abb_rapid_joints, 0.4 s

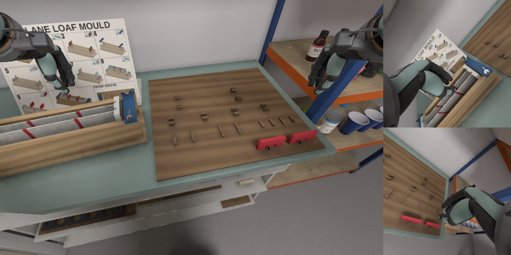R joints 129 93 -97 126 111 -90 98, 463 -262 251, 0 0 -100, 98 -17 0, 13, tips 13 26 104, 18 52 105, 3 52 105. L joints 88 88 -48 126 116 -110 105, 464 261 252, 0 0 -100, -99 -17 0, 13, tips 13 -27 104, 17 -52 106, 4 -52 106. Torso joints 211. Base. Head 0 40. Camera 163 -1 469, 65 0 -76, 0 -100 0
T_ROB_R: MoveAbsJ [128.9,92.5,-96.6,126.5,110.9,-90.0,98.3], vmax, fine, tool0;
T_ROB_R: g_MoveTo 13.2;
T_ROB_R: Set_thumb [12.6,26.3,104.0];
T_ROB_R: Set_index [18.0,52.3,105.1];
T_ROB_R: Set_middle [3.1,51.9,105.0];
T_ROB_L: MoveAbsJ [88.4,87.5,-47.8,125.6,115.6,-110.5,105.2], vmax, fine, tool0;
T_ROB_L: g_MoveTo 13.1;
T_ROB_L: Set_thumb [12.5,-26.6,104.2];
T_ROB_L: Set_index [17.4,-52.2,105.5];
T_ROB_L: Set_middle [3.8,-52.3,105.7];
Set_torso [211.1];
Set_base [0.0,0.0,0.0];
Set_head [0.0,40.1];

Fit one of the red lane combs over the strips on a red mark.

T_ROB_R: MoveAbsJ [129.0,92.4,-96.6,126.4,110.9,-90.0,98.4], vmax, fine, tool0;
T_ROB_R: g_MoveTo 13.5;
T_ROB_R: Set_thumb [12.5,26.4,104.0];
T_ROB_R: Set_index [18.0,52.1,105.1];
T_ROB_R: Set_middle [3.1,52.5,105.7];
T_ROB_L: MoveAbsJ [88.3,87.6,-47.7,125.6,115.5,-110.3,105.1], vmax, fine, tool0;
T_ROB_L: g_MoveTo 13.6;
T_ROB_L: Set_thumb [12.6,-26.3,104.4];
Set_base [0.1,-0.4,-3.9];
Set_head [-0.1,40.0];
